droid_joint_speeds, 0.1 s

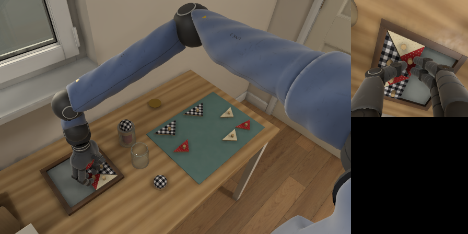R joints 80 37 -109 92 -65 -9 54, 756 -235 798, 0 0 -100, 0 100 0, 11, tips 0 -17 176, 15 19 178, -15 13 177. Torso joints 830. Camera 266 100 1691, 29 -63 -72, -88 -47 6

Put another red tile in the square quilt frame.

[0.00, 0.00, 0.00, 0.00, 0.00, 0.00, 0.00, 0.90, 0.000, 0.000, 0.000, 0.000, 0.000, 0.000, 0.000, 0.000, 0.000, 0.000]
